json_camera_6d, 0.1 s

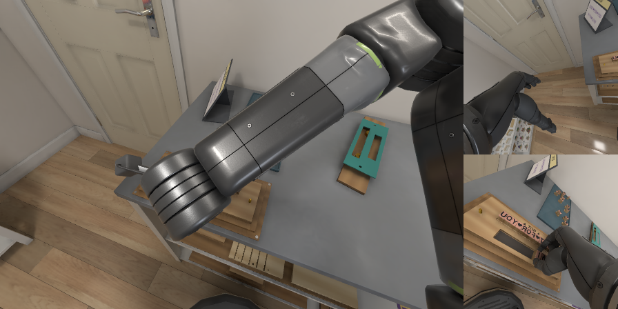R -35 90 402, -5 66 75, 33 -70 63, 7, tips 15 31 124, 16 61 125, 7 45 62, -10 43 56, -22 41 51. L -386 -14 157, -5 66 75, 20 74 -64, 96, tips 15 12 123, 21 -106 124, 4 -106 125, -13 -107 122, -28 -104 102. Base. Head -12 35. Camera 404, 5 -66 -75
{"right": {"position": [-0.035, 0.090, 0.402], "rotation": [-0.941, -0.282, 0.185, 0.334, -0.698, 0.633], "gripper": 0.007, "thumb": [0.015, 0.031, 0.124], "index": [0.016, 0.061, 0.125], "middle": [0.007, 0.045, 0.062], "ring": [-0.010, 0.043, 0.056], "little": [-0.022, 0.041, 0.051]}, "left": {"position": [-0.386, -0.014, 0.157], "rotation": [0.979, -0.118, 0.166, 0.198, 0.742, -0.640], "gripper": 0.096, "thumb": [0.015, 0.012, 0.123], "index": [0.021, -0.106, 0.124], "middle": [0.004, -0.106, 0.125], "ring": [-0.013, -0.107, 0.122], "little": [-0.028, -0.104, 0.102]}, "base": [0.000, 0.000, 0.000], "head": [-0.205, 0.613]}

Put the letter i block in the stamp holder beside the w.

{"right": {"position": [-0.035, 0.089, 0.401], "rotation": [-0.941, -0.282, 0.185, 0.334, -0.698, 0.633], "gripper": 0.008, "thumb": [0.015, 0.030, 0.124], "index": [0.016, 0.062, 0.125], "middle": [0.007, 0.045, 0.062], "ring": [-0.010, 0.043, 0.055], "little": [-0.021, 0.041, 0.051]}, "left": {"position": [-0.386, -0.014, 0.157], "rotation": [0.979, -0.118, 0.166, 0.198, 0.742, -0.640], "gripper": 0.096, "thumb": [0.015, 0.012, 0.123], "index": [0.021, -0.106, 0.124], "middle": [0.004, -0.106, 0.125], "ring": [-0.013, -0.107, 0.122], "little": [-0.028, -0.104, 0.102]}, "base": [0.000, 0.000, 0.000], "head": [-0.202, 0.611]}
